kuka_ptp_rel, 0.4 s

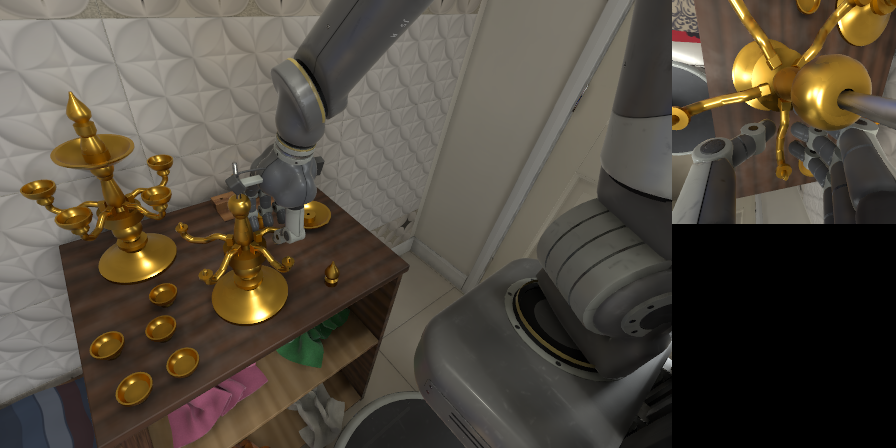R joints -55 14 -34 129 10 29 0, 490 183 165, 25 9 -97, 97 -1 25, 18, tips 0 -22 176, 30 20 178, 0 19 178, -30 18 178. Torso joints 736. Base. Camera 57 399 571, 59 -50 -63, -59 -80 8

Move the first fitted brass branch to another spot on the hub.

PTP_REL {A1 0.25, A2 -0.46, A3 0.06, A4 -0.15, A5 -0.47, A6 0.58, A7 -0.82}
GRIP(21.4)
SET_thumb({thumb_x 0.0, thumb_y 1.5, thumb_z 0.1})
SET_index({index_x 0.0, index_y -1.3, index_z 0.0})
